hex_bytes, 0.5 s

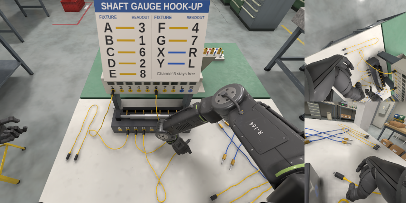R 162 717 265, 23 90 36, 63 14 -76, 20, tips 14 16 91, 14 62 91, 5 36 62, -8 34 55, -18 33 50. L -440 438 235, 92 16 36, 17 -98 -1, 23, tips 13 -15 90, 14 -64 91, 5 -36 63, -8 -34 56, -18 -33 50. Base. Head 0 53. Camera 752, 0 80 61, 100 0 0

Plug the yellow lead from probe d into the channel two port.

8198249DB800800800DAD7FF81F8078077B4801800800800800800800800800800800800800800800800B67800800800800800800800800800800800800800800800800800800800800
